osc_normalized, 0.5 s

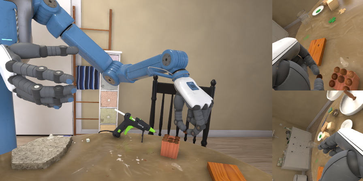R 641 25 313, 63 78 2, 72 -57 -39, 136, tips 21 -15 175, 30 148 177, 6 149 178, -18 150 173, -40 147 146. L 831 360 81, 2 1 -100, -93 38 -1, 2, tips 24 -49 155, 26 -81 156, 9 -63 93, -14 -60 83, -31 -58 75. Camera 1051 -236 361, -59 77 -22, 78 62 6

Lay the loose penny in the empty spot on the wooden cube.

[0.002, 0.002, -0.001, 0.000, 0.000, 0.000, -1.00, 0.000, 0.000, 0.000, 0.000, 0.000, 0.000, 0.000, 0.000, 0.000, 0.000, 0.000, 0.000, 0.000, 0.000, 0.000, -0.078, -0.092, -0.011, -0.004, 0.003, -0.094, 1.00, 0.000, -0.006, 0.001, 0.000, 0.000, 0.000, 0.000, 0.000, -0.007, 0.000, 0.000, 0.000, 0.000, 0.000, 0.000]
